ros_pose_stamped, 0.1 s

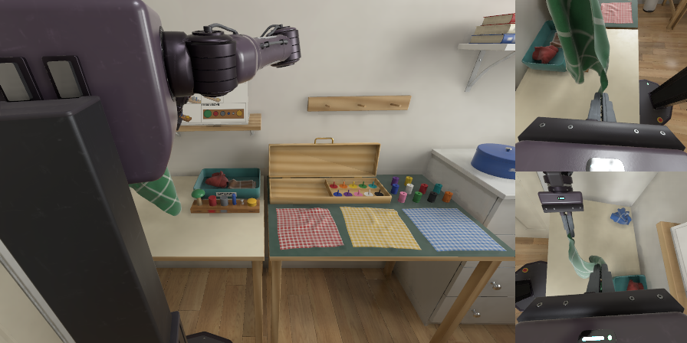R 437 -32 1184, 38 45 -81, 93 -22 31, 2. L 414 126 1025, -1 -69 -72, -98 16 -14, 2. Base. Camera -431 -201 1482, 86 -19 -48, -22 -97 -2
right_pose: {position: {x: 0.4365, y: -0.0324, z: 1.1841}, orientation: {x: -0.720, y: -0.622, z: -0.303, w: 0.048}}
right_gripper: {position: 0.0018}
left_pose: {position: {x: 0.4136, y: 0.1256, z: 1.0254}, orientation: {x: 0.583, y: -0.723, z: 0.287, w: 0.237}}
left_gripper: {position: 0.0018}
base: {forward: 0.0000, left: 0.0000, turn_left: 0.000}

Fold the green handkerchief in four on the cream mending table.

right_pose: {position: {x: 0.4333, y: -0.0309, z: 1.1738}, orientation: {x: -0.732, y: -0.619, z: -0.284, w: 0.030}}
right_gripper: {position: 0.0000}
left_pose: {position: {x: 0.4201, y: 0.1445, z: 1.0306}, orientation: {x: 0.591, y: -0.736, z: 0.268, w: 0.193}}
left_gripper: {position: 0.0003}
base: {forward: 0.0001, left: 0.0001, turn_left: 0.000}
